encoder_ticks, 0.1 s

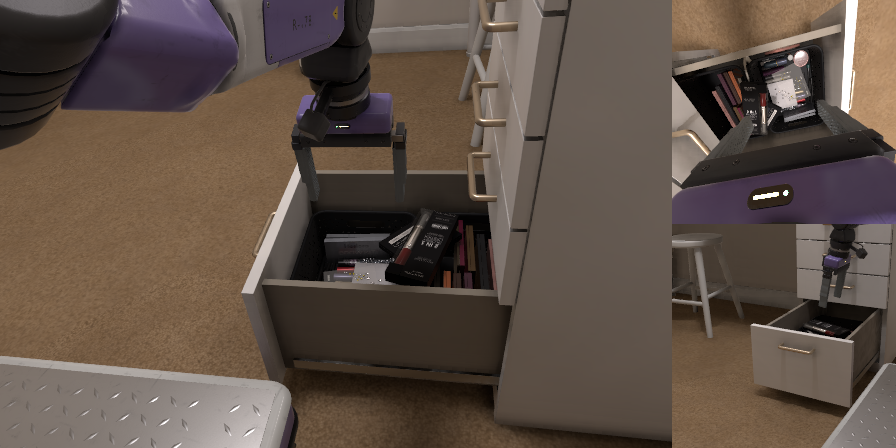R joints -62 -41 71 92 41 -70 -14, 587 -323 342, 17 0 -98, 0 100 0, 110. Torso joints 170. Camera 33 -432 731, 76 20 -62, 17 -98 -11
1348,1587,2860,3092,2518,1256,1892,110,170

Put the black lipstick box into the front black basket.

1349,1583,2860,3100,2520,1250,1895,110,157
